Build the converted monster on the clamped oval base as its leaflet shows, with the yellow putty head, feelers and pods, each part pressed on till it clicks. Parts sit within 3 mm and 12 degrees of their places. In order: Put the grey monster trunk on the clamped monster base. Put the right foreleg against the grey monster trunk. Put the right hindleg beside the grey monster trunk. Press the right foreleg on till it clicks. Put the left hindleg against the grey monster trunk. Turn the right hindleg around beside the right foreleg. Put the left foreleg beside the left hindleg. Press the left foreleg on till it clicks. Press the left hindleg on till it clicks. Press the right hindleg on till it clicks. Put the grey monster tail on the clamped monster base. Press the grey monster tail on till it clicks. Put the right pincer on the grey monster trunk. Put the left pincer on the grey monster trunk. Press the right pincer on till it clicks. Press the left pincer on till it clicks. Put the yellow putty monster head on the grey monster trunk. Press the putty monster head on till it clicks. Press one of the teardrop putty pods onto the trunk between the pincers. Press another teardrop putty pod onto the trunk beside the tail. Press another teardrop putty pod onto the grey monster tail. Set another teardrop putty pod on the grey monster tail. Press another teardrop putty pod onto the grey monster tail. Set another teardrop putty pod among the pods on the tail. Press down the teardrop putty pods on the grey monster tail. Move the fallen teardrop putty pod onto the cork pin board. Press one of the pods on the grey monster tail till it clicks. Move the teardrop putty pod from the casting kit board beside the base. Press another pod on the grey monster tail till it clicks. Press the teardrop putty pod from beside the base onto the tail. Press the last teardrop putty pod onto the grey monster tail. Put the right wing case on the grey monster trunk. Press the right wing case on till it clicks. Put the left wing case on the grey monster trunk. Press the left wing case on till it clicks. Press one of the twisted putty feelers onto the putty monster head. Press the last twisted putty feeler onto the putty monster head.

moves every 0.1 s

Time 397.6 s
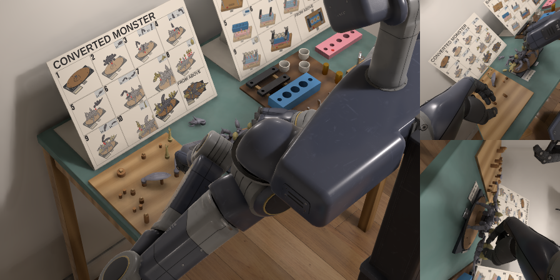C547 R539819563481556580403501476003t514533624i516557626m506544571r490540563l478539557e619749579 L499801501501600500539499408012t515466625i524440625m506440625r490460566l478461559e471764410

Rt500497500i500502500r500500501
Rt501496500i500504500
hold
hold
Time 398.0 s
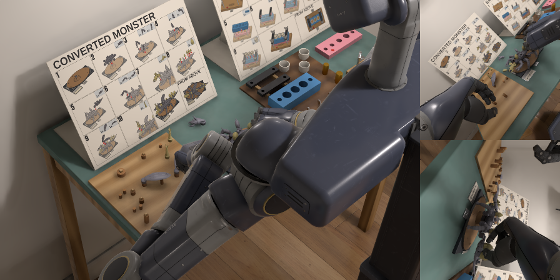C547 R538819563481556580403501476005t514531624i516560625m506544571r490540564l478539557e619749579 L499801501501600500539499408012t515466625i524440625m506440625r490460566l478461559e471764410

Rt501496501
hold
Rt501495501
hold
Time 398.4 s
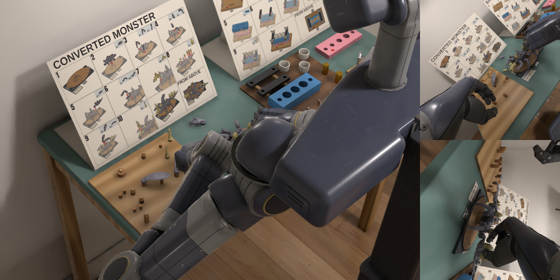C547 R538819563481556580403501476006t514531624i516561626m506544571r490540564l478539557e619749579 L499801501501600500539499408012t515466625i524440625m506440625r490460566l478461559e471764409

R502498501t501495501
R502495501t501495501
R501491500t500495501
R500488500
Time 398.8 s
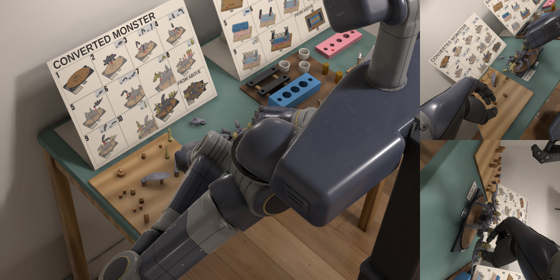C547 R539817563481556580403501476011t515527625i516561626m506544571r490540564l478539557e620748579 L499801501501600500539499408012t515466625i524440625m506440625r490460566l478461559e471764410

R501487499t500502500i499502500m500500501l500500501
R501488499t500504500m500500502r500500501
Rt500504499m500500502r500500502l500500502
Rm500500502
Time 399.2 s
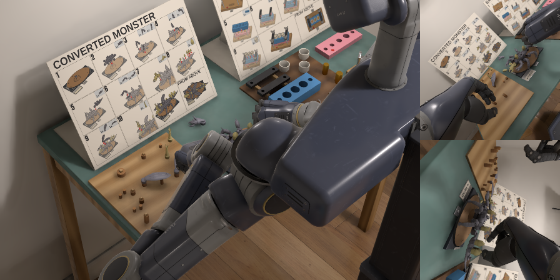C547 R539813563481556580403501476009t515529625i515562626m506544573r490540565l478539558e620745580 L499801501501600500539499408012t515466625i524440625m506440625r490460566l478461559e471764410

Rl501500501
Rt500501500
R501499499
hold
Re508506496
Re523518488
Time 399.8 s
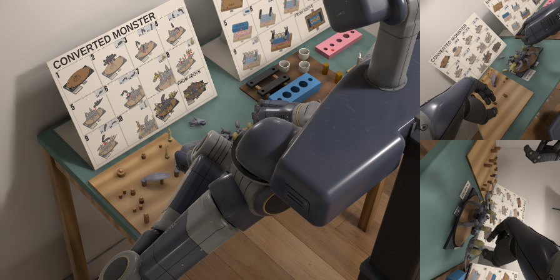C547 R539813563481556580403501476007t515531624i515563626m506544574r490540566l479539559e622746579 L499801501501600500539499408012t515466625i524440625m506440625r490460566l478461559e471764409

Re533527480
Re534529475
Re532529471
Re528528469
